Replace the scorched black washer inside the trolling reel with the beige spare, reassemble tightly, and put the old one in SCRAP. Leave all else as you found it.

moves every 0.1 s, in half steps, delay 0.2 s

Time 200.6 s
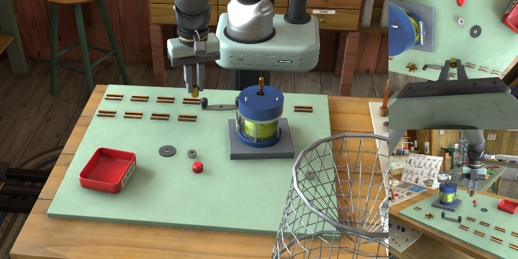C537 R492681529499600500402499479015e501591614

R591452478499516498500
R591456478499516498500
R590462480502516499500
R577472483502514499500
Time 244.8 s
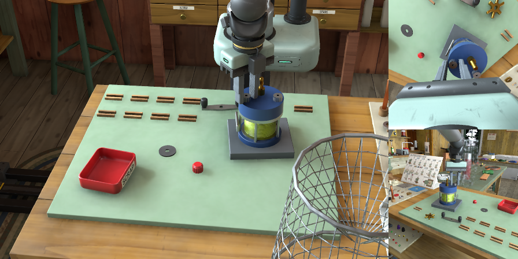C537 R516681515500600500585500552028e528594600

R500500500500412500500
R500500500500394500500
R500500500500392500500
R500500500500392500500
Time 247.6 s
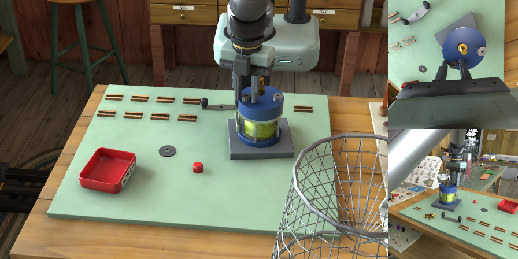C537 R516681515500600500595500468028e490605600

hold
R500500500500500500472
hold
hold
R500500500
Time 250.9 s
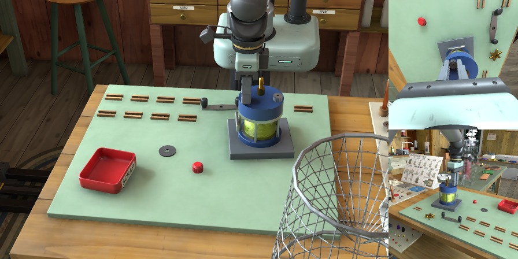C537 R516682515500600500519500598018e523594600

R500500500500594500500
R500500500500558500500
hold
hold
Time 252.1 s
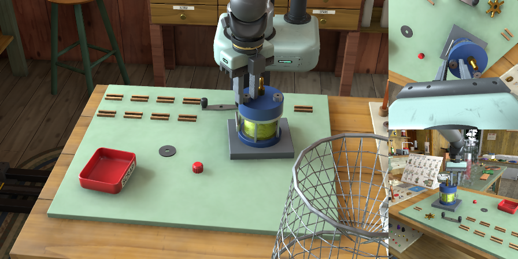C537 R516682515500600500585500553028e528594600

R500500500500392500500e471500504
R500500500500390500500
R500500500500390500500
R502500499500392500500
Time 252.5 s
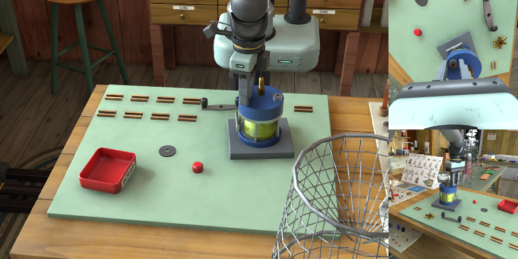C537 R516682515500600500527500596028e524594600

R500500500500392500500
R498500501500392500500
R500500500500390500500
R500500500500390500500
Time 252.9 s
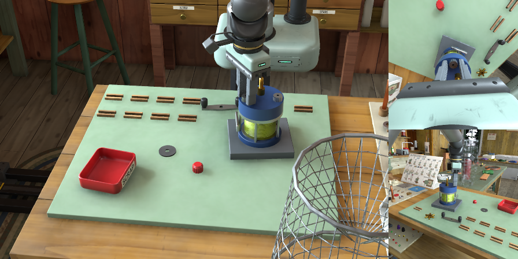C537 R516682515500600500447500585028e519594601

R500500500502390499500e470506500
R500502500500392500500
R499502498500392500500
R501498502500390500500
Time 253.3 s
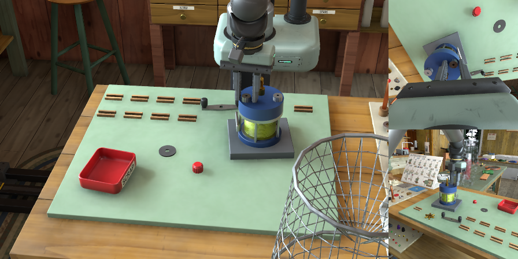C537 R516682515500600500402500517028e514595601

R500500500500390500500
R500500500500392500500e469510498
R500500500500392500500
R500500500500390500500
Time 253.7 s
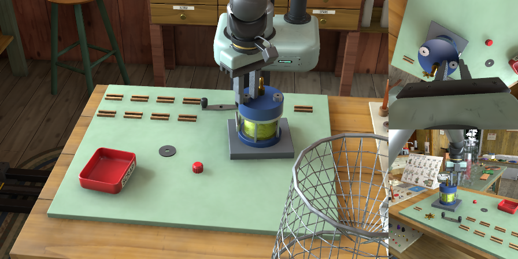C537 R516682515500600500427500431028e506597601

R500502500500390500500
R500500500500392500500
R500500500500392500500
R500500500500390500500e466518498
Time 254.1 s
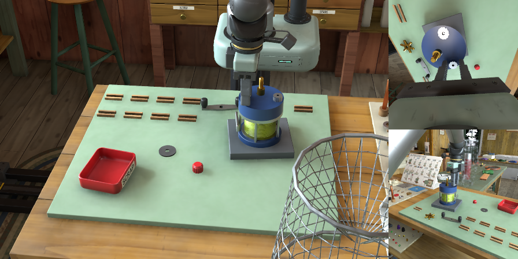C537 R516682515500600500502500400028e500599601

R500500500500390500500
R500500500500392500500
R500502500500392500500
R500500500500416500500
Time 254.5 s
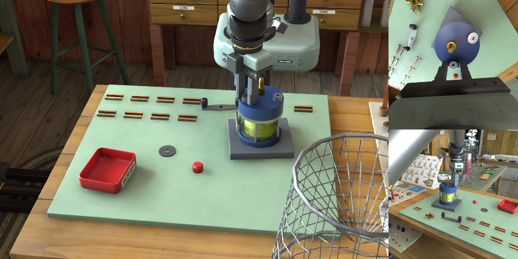C537 R516682515500600501568500427028e495602600

R500500500500460500500
hold
hold
R500500500500500500472
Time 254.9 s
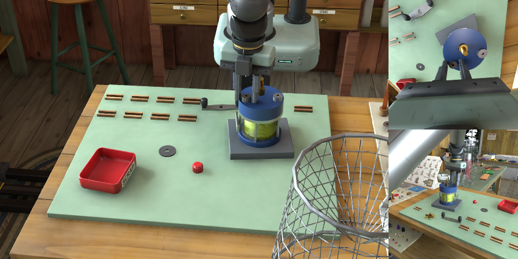C537 R516682515500600500595500468028e490605600

hold
hold
hold
R500500500499508498500
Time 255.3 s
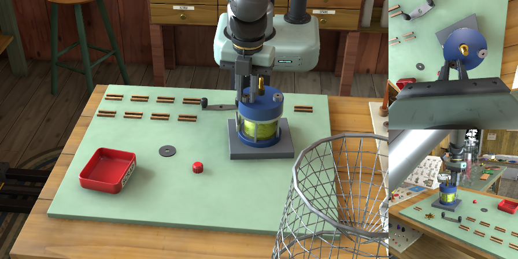C537 R516682515500600500595500468018e490605600

R500500500499544498500e507494502
R500500500500582500500
R500500500500598500500
R500500500500600500500
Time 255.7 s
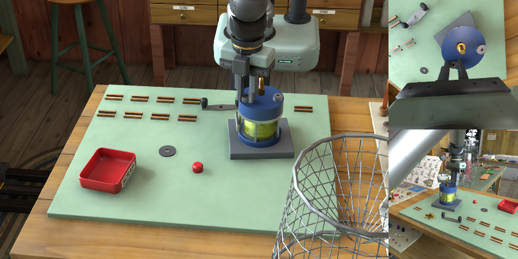C537 R516682515500600500580500439018e493604600

R500500500500602500500
R500500500500602500500
R500500500500600500500e523488501
R500500500500600500500
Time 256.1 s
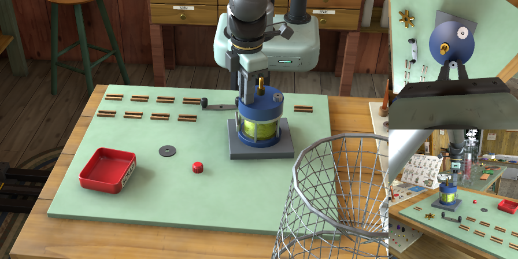C537 R516682515500600500524500403018e498601601

R500500500500602500500
R500500500500602500500
R500500500500602500500
R500500500500602500500
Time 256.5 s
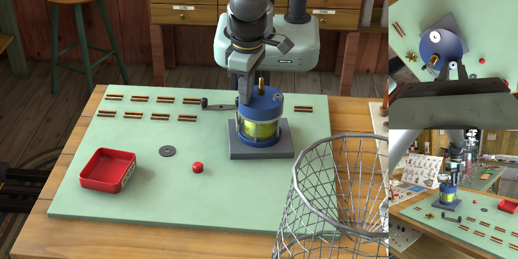C537 R516682515500600500449500414018e503598601

R500500500500600500500
R500500500500600500500
R500500500500602500500e519498498
R500500500500602500500
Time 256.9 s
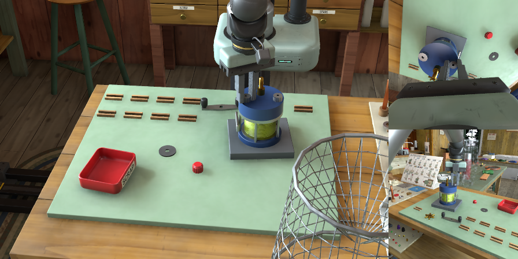C537 R516682515500600500404500473018e510596601

R500500500500602500500
R500500500500600500500
R500500500500600500500
R500500500500602500500
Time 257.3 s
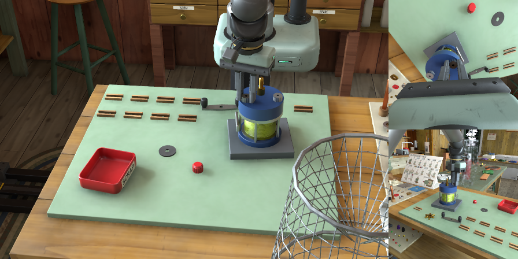C537 R516682515500600500418500557018e516595601

R500500500500602500500
R500500500500602500500
R500500500500600500500
R500500500500600500500
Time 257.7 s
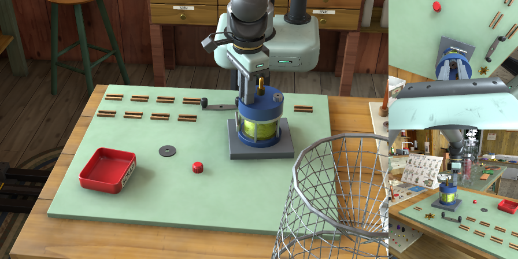C537 R516682515500600500472500596018e520594601

R500500500500602500500e514498499
R500500500500602500500
R500500500500602500500
R500500500500594500500
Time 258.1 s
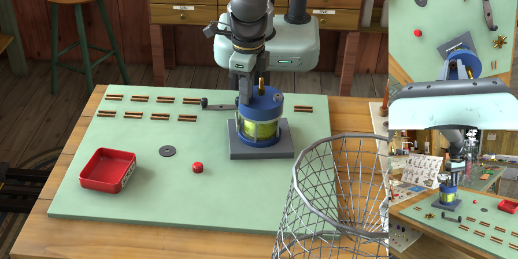C537 R516682515500600500547500588018e524594600

R500500500500558500500
R500500500500520500500
hold
hold
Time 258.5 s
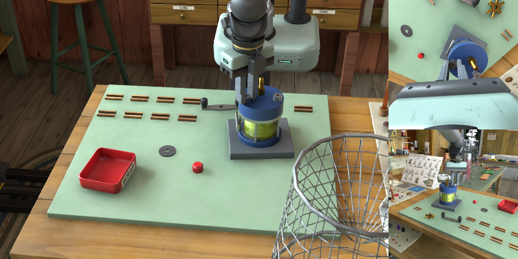C537 R516682515500600500586500551018e528594600

R500500500500500500510
hold
hold
hold
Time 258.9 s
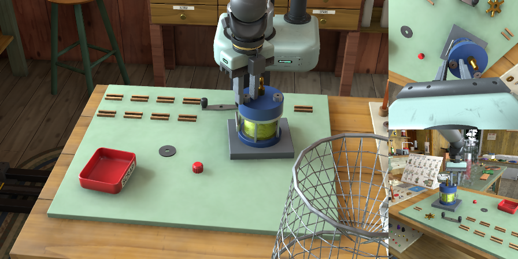C537 R516682515500600500586500550028e528594600

R500500500500474500500
R500500500500428500500
R500500500500398500500
R500500500500390500500
R500500500500390500500
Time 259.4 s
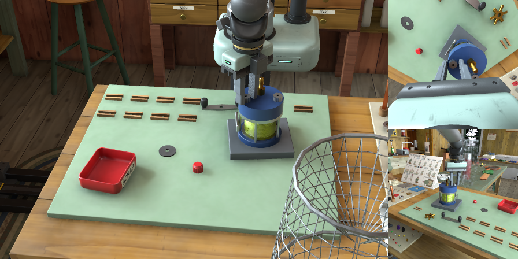C537 R516682515500600500571500571028e527594600

R500500500500388500500
R500500500500388500500
R498500501500388500500e468502504
R498500501500388500500
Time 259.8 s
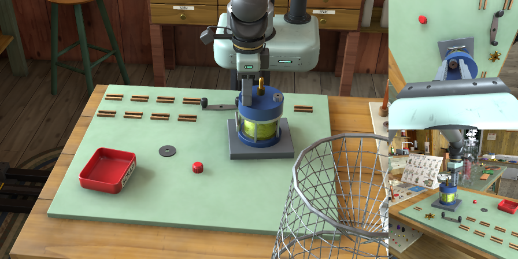C537 R516682515500600500494500600028e522594600

R499500498500390500500
R502500499500390500500
R500502500500388500500
R498502501500388500500
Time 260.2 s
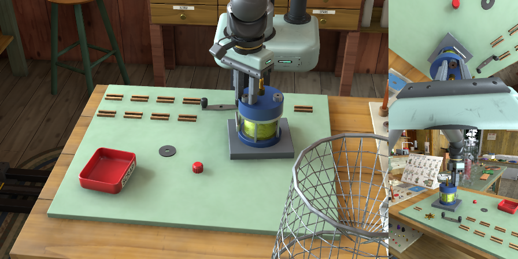C537 R516682515500600500421500562028e516595601

R500500500501388502500
R500498500501390502500
R500500500500388500500e467510499
R500502500500414500500
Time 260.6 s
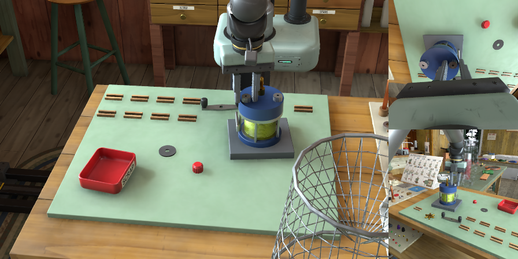C537 R516682515500600500404500471028e509596601

R500500500500460500500
hold
hold
hold
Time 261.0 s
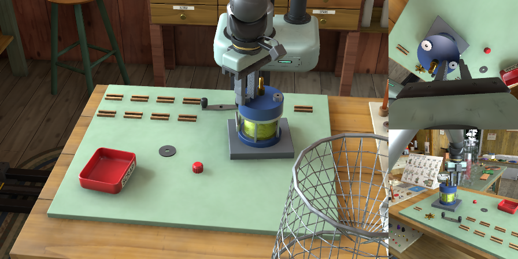C537 R516682515500600500430500429028e506597601

R500500500500500500472
hold
hold
hold
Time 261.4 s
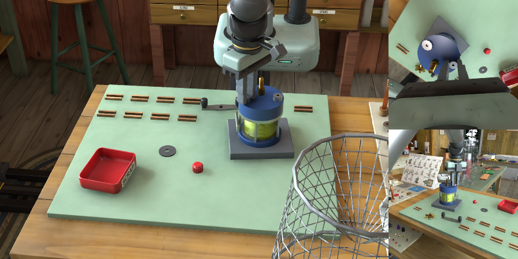C537 R516682515500600500430500429018e506597601

R500500500500524500500
R500500500500564500500
R500500500500590500500
R500500500500598500500
R500500500500600500500
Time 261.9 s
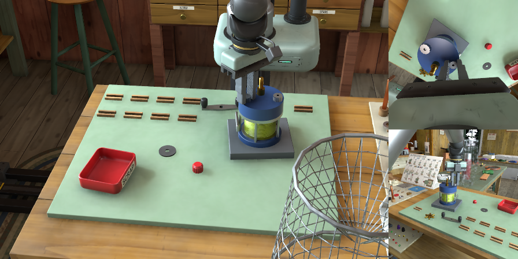C537 R516682515500600500416500446018e508597601

R500500500500600500500
R500500500500600500500
R500500500500600500500
R500500500500600500500e514498499
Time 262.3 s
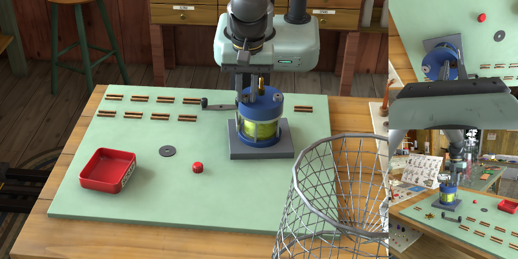C537 R516682515500600500402500519018e513595601

R500500500500600500500
R500500500499598498500
R500500500499598498500
R500500500500600500500
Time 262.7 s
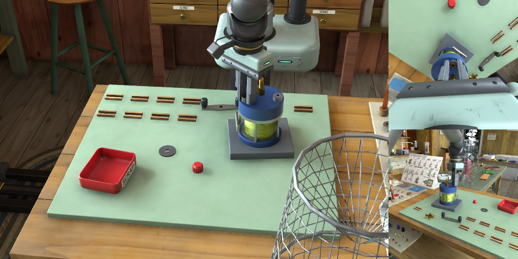C537 R516682515500600500442500582018e518595601

R500500500500600500500
R500500500500594500500
R500500500498584501500
R500500500498570501500
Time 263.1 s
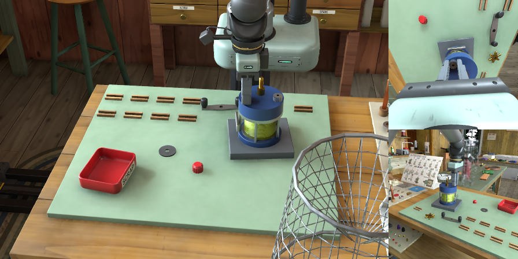C537 R516682515500600500514500599018e523594600

R500500500500552500500
R500500500500534500500
R500500500500518500500
hold
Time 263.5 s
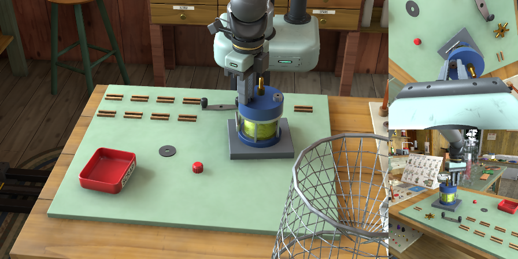C537 R516682515500600500560500580018e526594600

hold
R500500500500504500510
hold
hold
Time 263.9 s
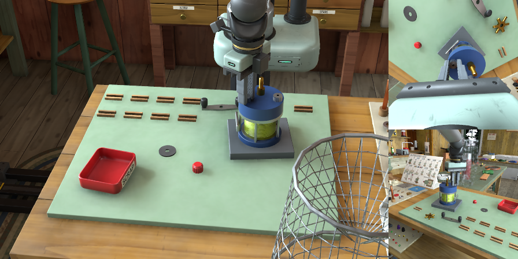C537 R516682515500600500565500576018e526594600

hold
hold
R500494500
R500486500
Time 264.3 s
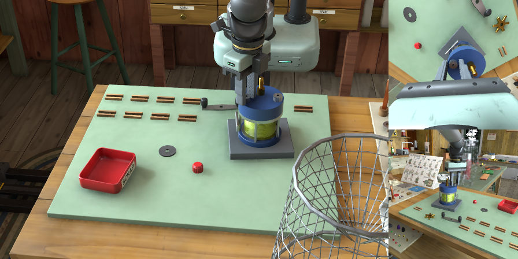C537 R516682515500600500566500575028e526594600

R500476500
R501468502500496500500
R502460503500476500500
R503454508500452500500
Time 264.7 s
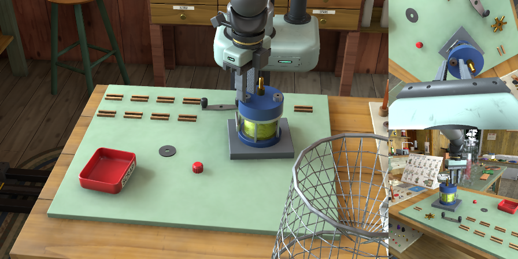C537 R516677515500600500565500576028e527593601

R506458518500426500500
R508468531500408500500
R514482542500402500500
R517494550500400500500
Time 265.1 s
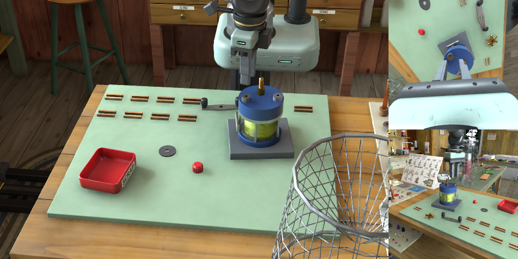C537 R517669518500600500528500596028e525591605

R519508556501398502500
R520520557501398502500
R519528556502398499500e490482540
R517532552502400499500e489486536
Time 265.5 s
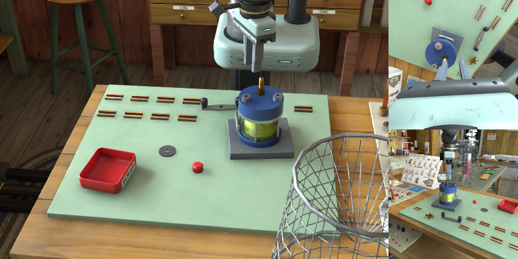C537 R521669529499600500453500588028e524585615

R515536551500400500500
R519538548500398500500
R516540545500398500500
R515544544501398502500
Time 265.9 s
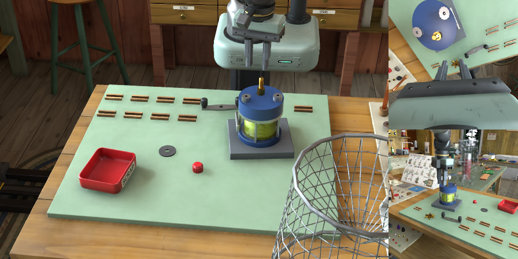C537 R525676541500600499405500531028e523582623

R514546542501400502500
R514548539500400500500
R512550536500398500500
R511552534500398500500
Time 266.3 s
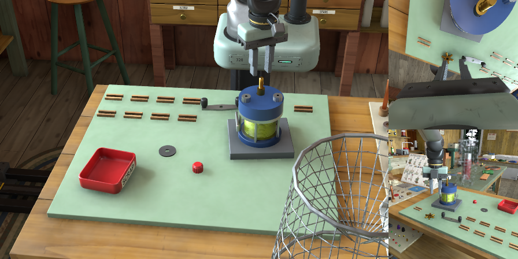C537 R528686550500600500410500456028e523580627

R509556528502400499500
R508556524500400500500
R508550517500398500500
R504542512500402500500e469514475
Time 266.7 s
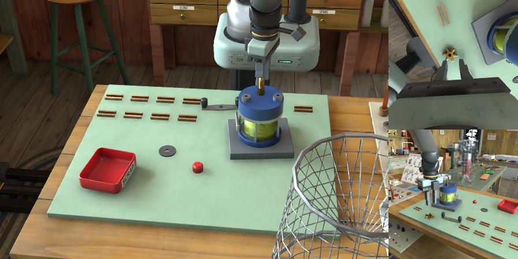C537 R530698557500600500467500406028e520581627

R501532504500418500500e470512480
R501522502500440500500e479510485
R501510502500468500500e490504493
R500502500500490500500
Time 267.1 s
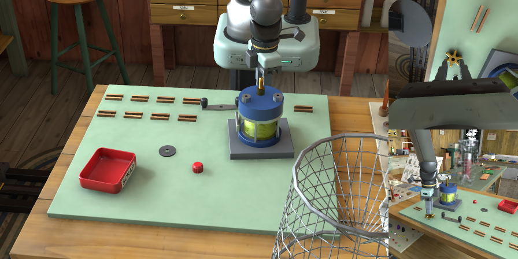C537 R531707560500600500537500407028e514584621

hold
hold
R500504500500502500534
R500510500
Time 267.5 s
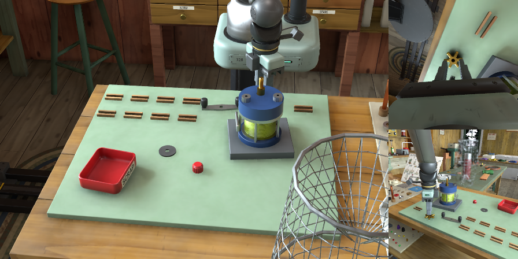C537 R531707560500600500542500409028e513584620

R500514500
R500516500
R500518500
R500520500
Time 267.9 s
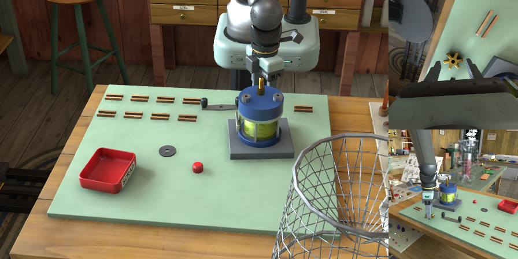C537 R531710560500600500541500409062e513585619

R500516500
R500510500
hold
hold
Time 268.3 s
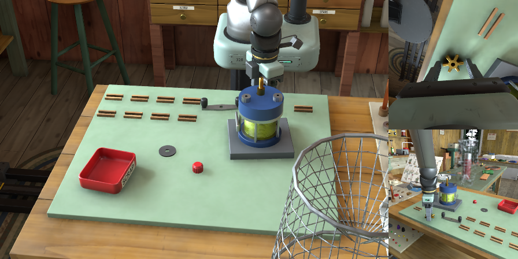C537 R531713560500600500541500409062e512586616

hold
R500500500500502500477
hold
hold
hold
